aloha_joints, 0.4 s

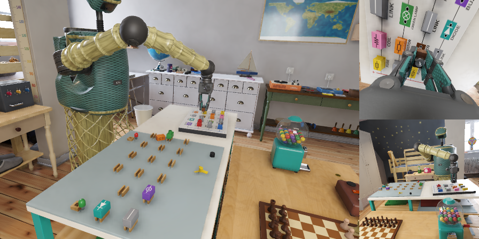R joints 111 -4 67 87 -67 -68 -33, 654 289 86, 1 0 -100, -90 -44 0, 22. Torso joints 524. Base. Camera 1306 -755 441, -59 73 -34, 77 64 5
[1.929, -0.065, 1.173, 1.522, -1.169, -1.195, -0.583, 0.20, 0.524, 0.000, 0.000, 0.000]

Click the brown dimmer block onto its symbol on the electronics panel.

[1.912, -0.079, 1.155, 1.502, -1.158, -1.205, -0.597, 0.00, 0.524, 0.000, 0.000, 0.000]
